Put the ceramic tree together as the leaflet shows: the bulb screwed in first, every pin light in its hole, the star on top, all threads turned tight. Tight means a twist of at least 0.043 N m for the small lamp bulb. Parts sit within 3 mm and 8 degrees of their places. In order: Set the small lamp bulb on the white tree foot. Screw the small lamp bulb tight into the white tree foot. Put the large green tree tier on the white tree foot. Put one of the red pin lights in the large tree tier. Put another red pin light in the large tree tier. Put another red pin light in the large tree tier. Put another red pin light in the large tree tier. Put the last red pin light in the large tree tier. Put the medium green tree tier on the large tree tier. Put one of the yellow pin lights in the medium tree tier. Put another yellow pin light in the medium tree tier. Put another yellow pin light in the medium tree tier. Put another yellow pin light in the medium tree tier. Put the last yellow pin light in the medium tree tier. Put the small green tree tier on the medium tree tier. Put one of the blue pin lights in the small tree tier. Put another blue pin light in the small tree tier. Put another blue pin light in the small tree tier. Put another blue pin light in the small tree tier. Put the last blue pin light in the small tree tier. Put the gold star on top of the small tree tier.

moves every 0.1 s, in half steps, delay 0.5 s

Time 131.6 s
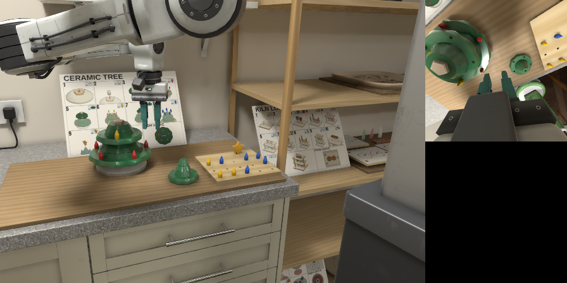C520 R455577487500600500600500501025e405515418

R587546519500510500500
R569540515502508499500
R549532510502506499500
R523522506
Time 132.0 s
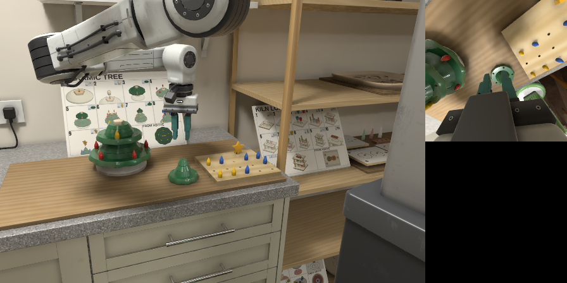C520 R476586491500600500600500492025e413522434

R509516502
hold
hold
hold
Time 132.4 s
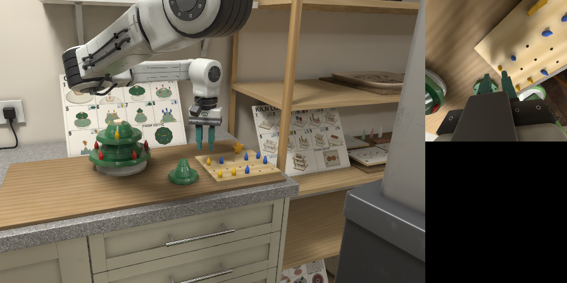C520 R491595495500600500599500486025e424529447

R500516500
R500532500
R500540500
R500534500500502500497
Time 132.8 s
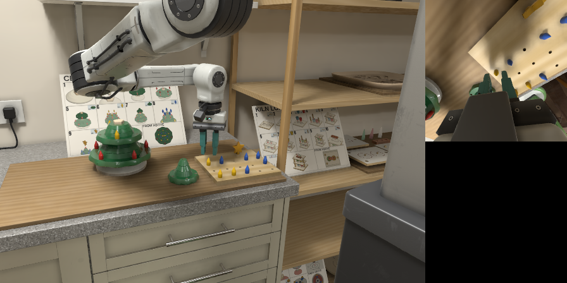C520 R494598495500600500599500485025e427531448

R500520500e504504501
R500508500500500500500e501496504
Re501496502
R500500500500500500497
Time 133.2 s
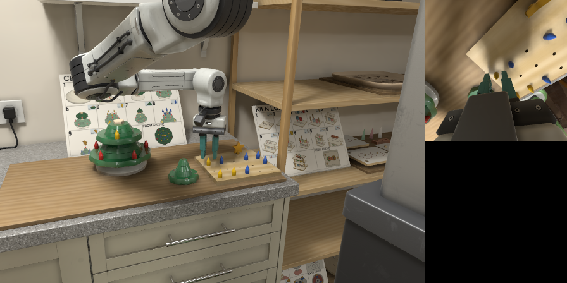C520 R494603495500600500599500485025e427533448

hold
R500500500500500500497
hold
R500500500500500500497
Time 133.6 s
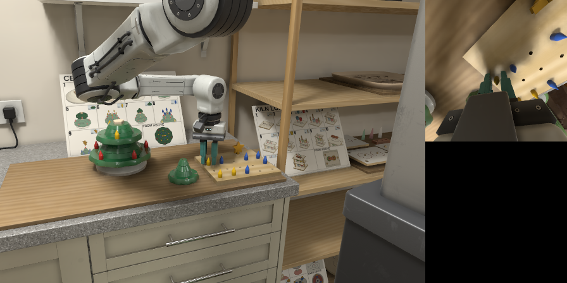C520 R494607495500600500599500484022e428534447

hold
R500498500500500500497
hold
R500498500500500500497
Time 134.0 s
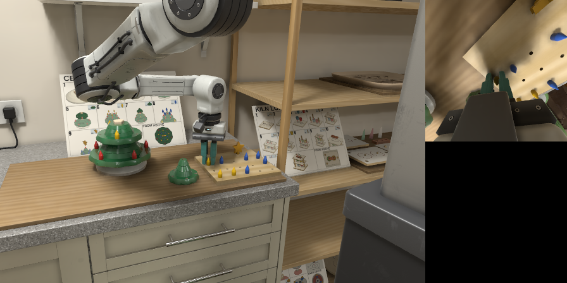C520 R494607495500600500599500484016e428534447

R500498500
R500484500
R498468501
R482460503500502500500
R461462508500506500500
R436458515500512500500
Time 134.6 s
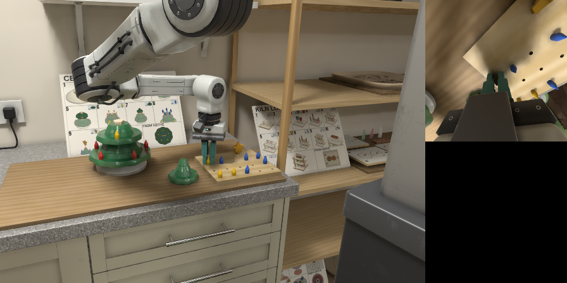C520 R494607495500600500599500484012e428534447

R417452521500514500500
R403450523500516500500
R399452524500516500500e459452467
R397456525500516500500e464452469
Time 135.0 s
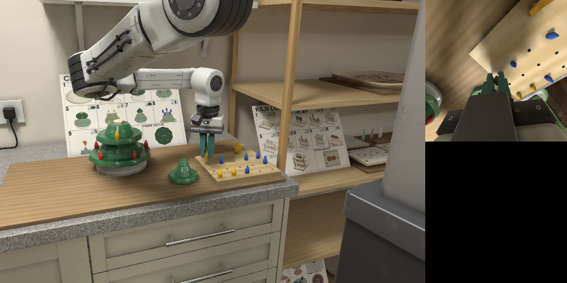C520 R493601496500600500599500484012e426532447

R397458525500516500500
R397460525501516502500
R397460527501516502500
R401462526500516500500
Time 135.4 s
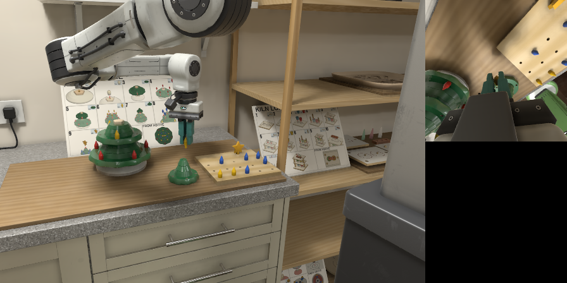C520 R474591500501600500596500473012e418524441

R407464524500514500500
R429472520500510500500
R452482515501508502500e496480501
R477496507
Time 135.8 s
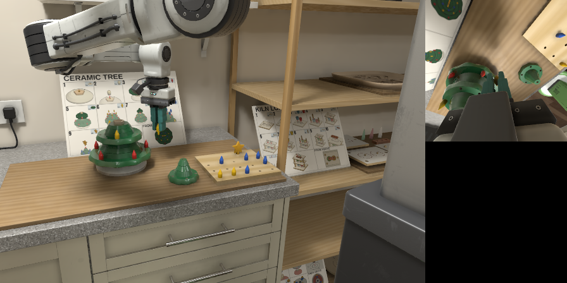C520 R452582506500600500592500462012e411515435

R490504503
R500506500
hold
hold
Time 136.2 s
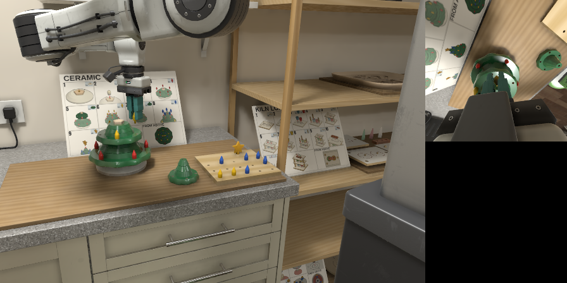C520 R436576510501600500589499454012e409510432

hold
R500510500
R500520500
R500522500
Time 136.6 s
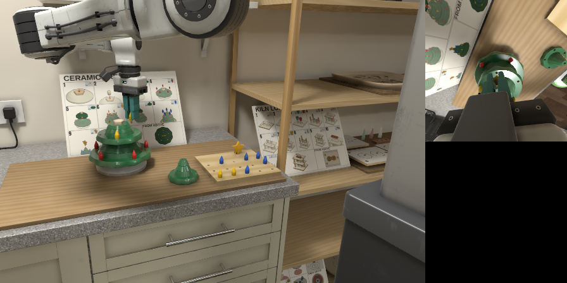C520 R433576511500600500588500452012e409509432

R500518500
R501518498
R501518498
R500510500
hold
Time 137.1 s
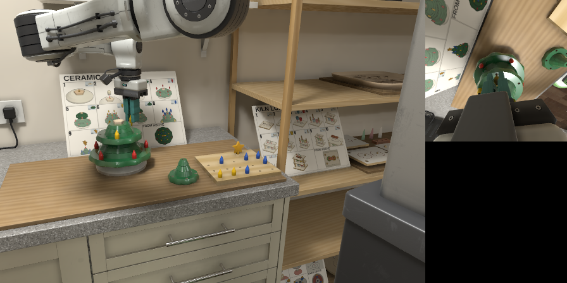C520 R433579511500600500588500452012e409511432

hold
hold
R499500498500500500510
hold
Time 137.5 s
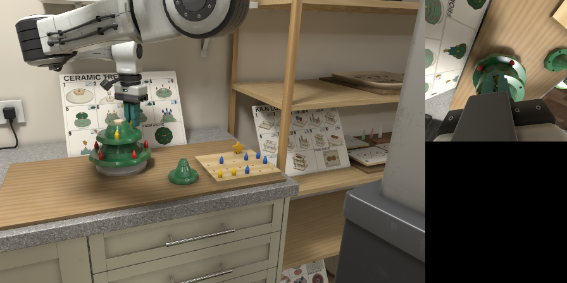C520 R433582511500600500588500452012e409513432

hold
hold
hold
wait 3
R500476500
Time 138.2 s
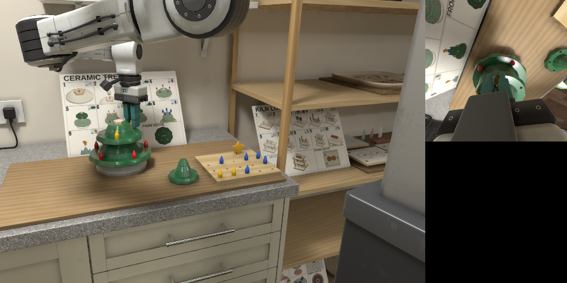C520 R432582511500600500588500452020e410513432

R502456499
R511450497500502500500e494468502
R526458490499504498503
R550468479500508500500
R574482467500510500500
R593500461500512500500
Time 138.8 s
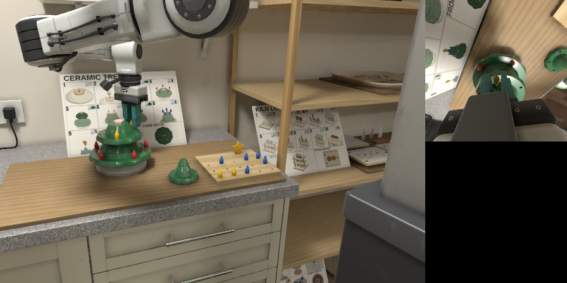C520 R433581511500600500588500452022e409513432

R602514457498512501500e508510514
R603524454498512499500e512514519
R603528454499512498500
R601534455499512498500
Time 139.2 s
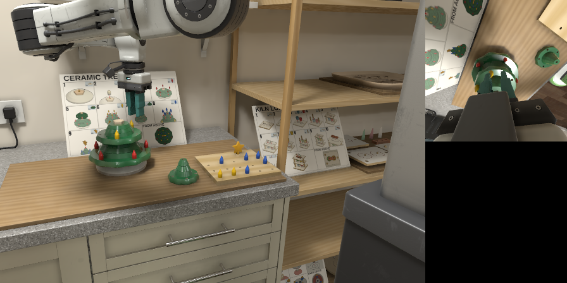C520 R436573510500600500587500450022e408508432

R601536455500514500500
R601540453500514500500e530530537
R599540453500512500500e536532541
R599542455499512498500e541536544
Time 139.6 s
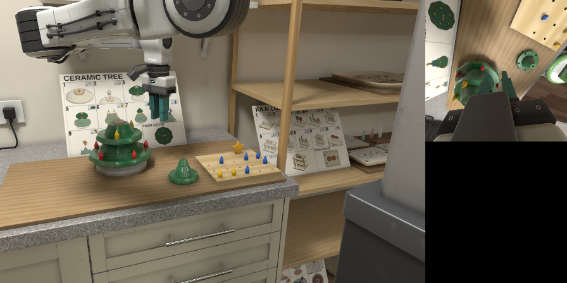C520 R456573501499600500582501443025e409509434

R599542455499512498500
R595542456500512500500
R590542458500512500500
R572536468500510500500
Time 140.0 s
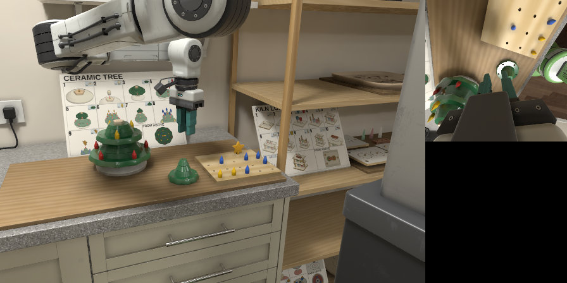C520 R480582490500600500576500435025e414516440

R552528478500508500500
R526520488
R509514495
R500508500
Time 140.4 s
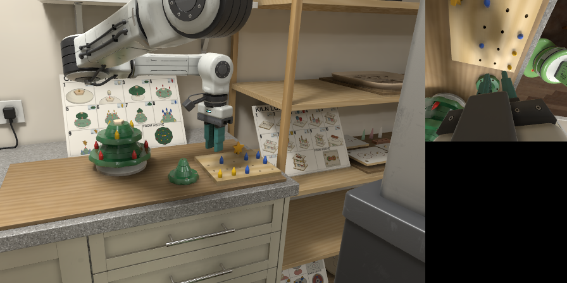C520 R498590482500600500571500429025e424524450

hold
hold
R500498500
hold
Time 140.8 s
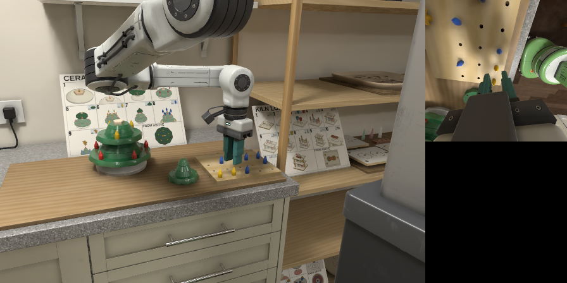C520 R511597476500600500566500425025e432530455

R500508500
R500524500
R500534500e503510495
R500536500e503510497
R502528499500500500497
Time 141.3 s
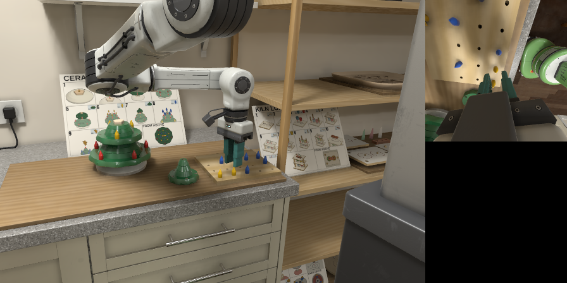C520 R512598476500600500566500425025e432531455

R502516499
hold
hold
hold
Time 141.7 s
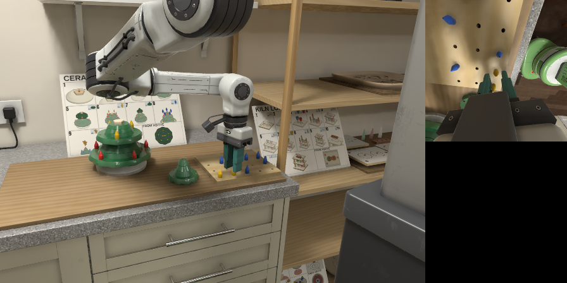C520 R512604476500600500566500425025e433533454

R500498500500500500497
hold
R500500500500500500497
hold
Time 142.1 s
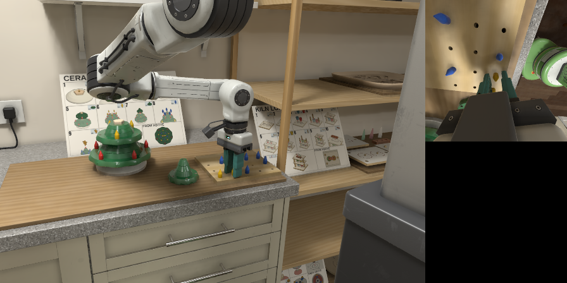C520 R512607476500600500566500425024e433534454

R499500498500500500497
hold
R500498500500500500497
hold
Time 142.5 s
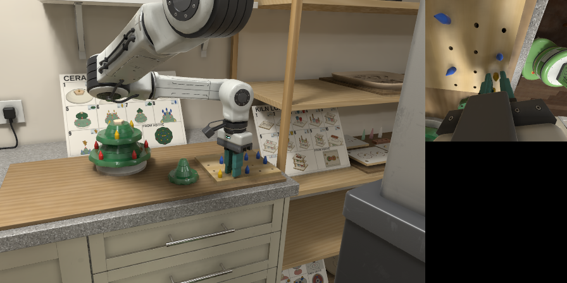C520 R512607476500600500566500425019e433534454

R500490500500500500497
R500476500
R490466503
R475466506500502500500
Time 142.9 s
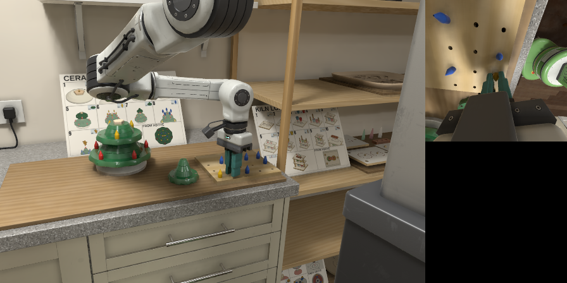C520 R512607476500600500566500425013e433534454

R452466508500504500500
R430460511500506500500
R414452512500508500500
R409450509500508500500
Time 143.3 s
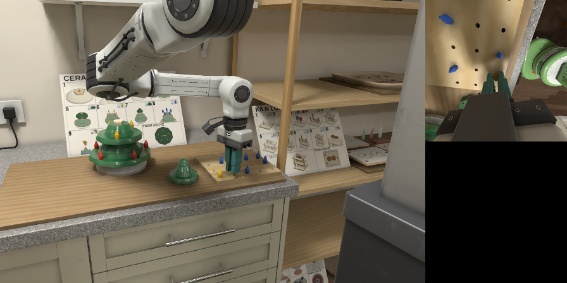C520 R512603476500600500566500425012e433533454

R406450508500508500500e440442441
R404452506500508500500e445442437
R403454504500508500500e451444433
R403456502500508500500
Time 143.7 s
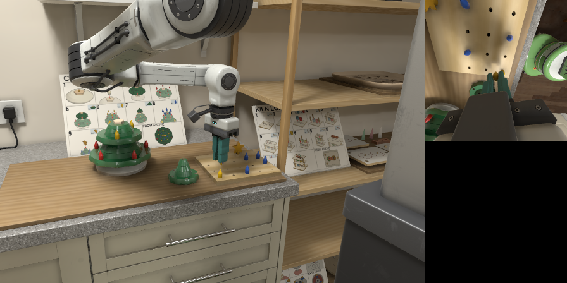C520 R500595478500600500563500423012e425527450

R401458505500508500500
R399462505498506501500
R398466508498506501500
R398470508500508500500e482498434
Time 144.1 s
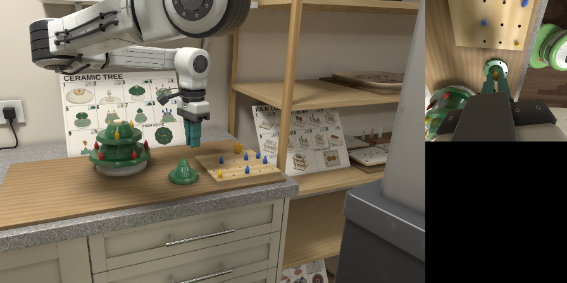C520 R480585479500600500558500419012e412515437

R397474510501508502500e486506441
R397480512501508502500e490496455
R395486519501508502500e493502464
R396492521500508500500e499520475
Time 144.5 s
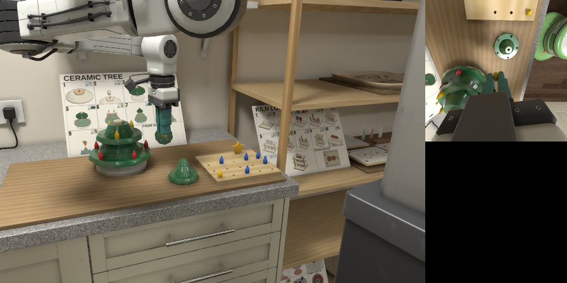C520 R459577480501600500554499416012e404506422

R401502524500506500500
R406510528500506500500
R423516528501506502500
R448518522501504502500
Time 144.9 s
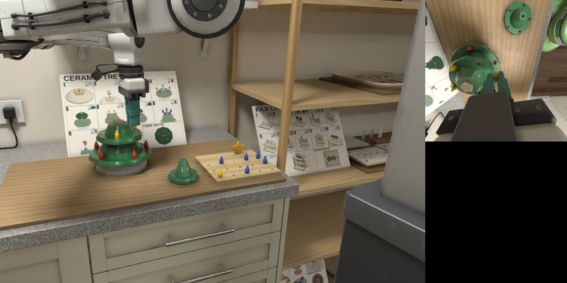C520 R437572483500600500549500413012e401505410

R473516514
R490512507
R499508502
hold
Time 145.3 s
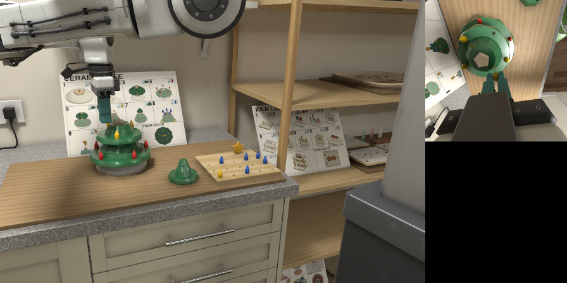C520 R419572488501600500545499411012e401508407

hold
R502498499500502500500
hold
hold
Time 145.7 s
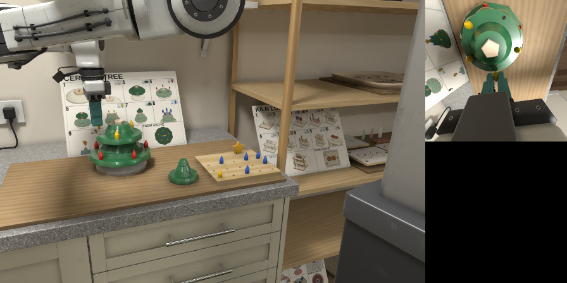C520 R411575491500600500544499410012e402509409

R499510498
R501520498
R501524498
R500520500
R500518500
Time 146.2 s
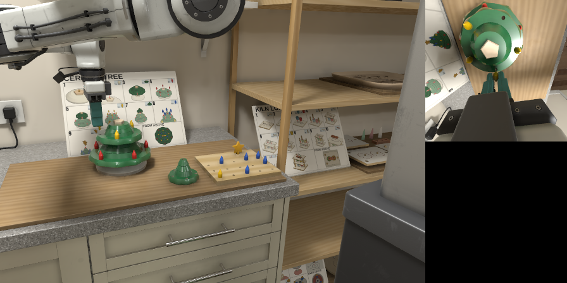C520 R411576491500600500543500410012e402509409

R501516502
hold
R500502500
hold
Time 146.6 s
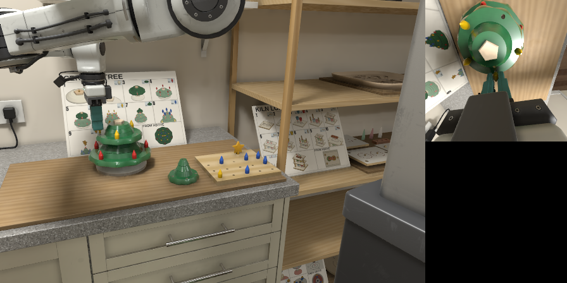C520 R411579491500600500543500410012e402511409

hold
R502500499500498500510
Re499492502
hold
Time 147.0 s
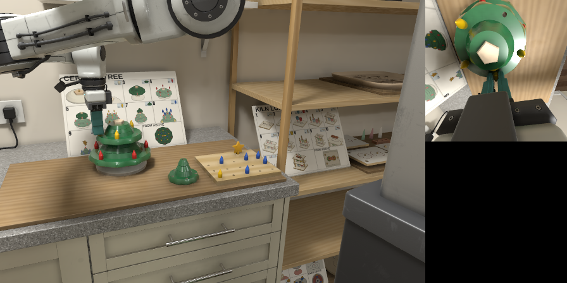C520 R411582491500600500543500410012e402513409

hold
hold
R500500500
hold
hold
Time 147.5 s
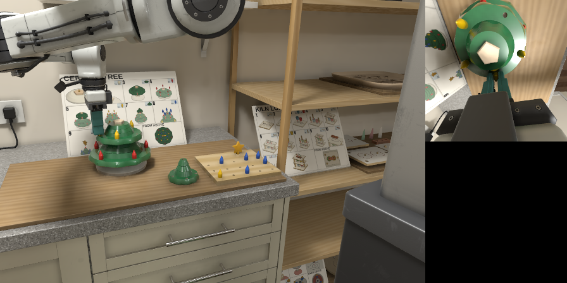C520 R411582491500600500544500410012e402513409

R500478500
R502458499
R511450497500502500500
R525454494500506500503
R550466491500508500500
R574478488500508500500
